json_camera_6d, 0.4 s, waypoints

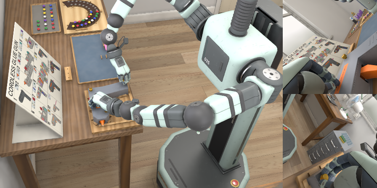R -77 -61 1460, -5 67 74, 56 63 -54, 6, tips 12 30 104, 20 50 105, 5 48 105, -8 34 53. L -183 43 1365, -46 35 82, 66 75 5, 0, tips 10 -41 102, 18 -39 104, 3 -43 106, -11 -42 102. Base. Camera 1096, 4 -68 -73
{"right": {"position": [-0.077, -0.061, 1.460], "rotation": [0.825, -0.387, 0.412, 0.563, 0.628, -0.537], "gripper": 0.006, "thumb": [0.012, 0.030, 0.104], "index": [0.020, 0.050, 0.105], "middle": [0.005, 0.048, 0.105], "ring": [-0.008, 0.034, 0.053]}, "left": {"position": [-0.183, 0.043, 1.365], "rotation": [0.591, -0.564, 0.576, 0.665, 0.746, 0.048], "gripper": 0.000, "thumb": [0.010, -0.041, 0.102], "index": [0.018, -0.039, 0.104], "middle": [0.003, -0.043, 0.106], "ring": [-0.011, -0.042, 0.102]}, "base": [0.000, 0.000, 0.000]}

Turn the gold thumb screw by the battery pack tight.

{"right": {"position": [-0.078, -0.062, 1.460], "rotation": [0.943, 0.269, -0.197, -0.331, 0.687, -0.647], "gripper": 0.000, "thumb": [0.015, 0.038, 0.101], "index": [0.018, 0.043, 0.103], "middle": [0.005, 0.043, 0.102], "ring": [-0.008, 0.034, 0.051]}, "left": {"position": [-0.182, 0.051, 1.373], "rotation": [0.593, -0.568, 0.571, 0.675, 0.737, 0.033], "gripper": 0.000, "thumb": [0.013, -0.041, 0.102], "index": [0.017, -0.035, 0.103], "middle": [0.003, -0.039, 0.104], "ring": [-0.011, -0.042, 0.102]}, "base": [0.000, 0.000, 0.000]}
